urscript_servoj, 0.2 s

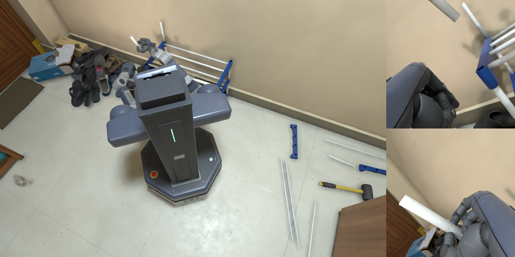R joints 0 50 -32 82 18 -39 84, 658 96 600, 35 91 -22, 93 -32 16, 2, tips 18 35 105, 19 59 107, 6 45 62, -10 43 56, -22 42 51. L joints -11 30 25 88 35 -56 -45, 655 159 412, 55 -23 -80, -74 31 -60, 0, tips 21 -44 81, 17 -47 124, 6 -44 74, -10 -40 66, -23 -38 60. Torso joints 19. Base. Camera -550 -14 1586, 47 -8 -88, -25 -97 -5
servoj([-0.0084, 0.8764, -0.5559, 1.4301, 0.3106, -0.6807, 1.4686]) # right
rq_move(250) # right
set_thumb([0.018, 0.035, 0.105]) # right
set_index([0.019, 0.059, 0.107]) # right
set_middle([0.006, 0.045, 0.062]) # right
set_ring([-0.010, 0.043, 0.056]) # right
set_little([-0.022, 0.042, 0.051]) # right
servoj([-0.1963, 0.5186, 0.4438, 1.5286, 0.6022, -0.9747, -0.7834]) # left
rq_move(255) # left
set_thumb([0.021, -0.044, 0.081]) # left
set_index([0.017, -0.047, 0.124]) # left
set_middle([0.006, -0.044, 0.074]) # left
set_ring([-0.010, -0.040, 0.066]) # left
set_little([-0.023, -0.038, 0.060]) # left
set_torso([0.019])
set_base([0.000, 0.000, 0.0000])

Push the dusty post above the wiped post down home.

servoj([-0.0384, 0.7711, -0.5709, 1.3603, 0.1948, -0.4590, 1.4224]) # right
rq_move(255) # right
set_thumb([0.020, 0.052, 0.097]) # right
set_index([0.022, 0.041, 0.094]) # right
set_middle([0.006, 0.044, 0.063]) # right
servoj([-0.1950, 0.5176, 0.4445, 1.5290, 0.6042, -0.9740, -0.7852]) # left
set_index([0.018, -0.048, 0.124]) # left
set_little([-0.023, -0.039, 0.061]) # left
set_base([0.000, 0.000, 0.0002])
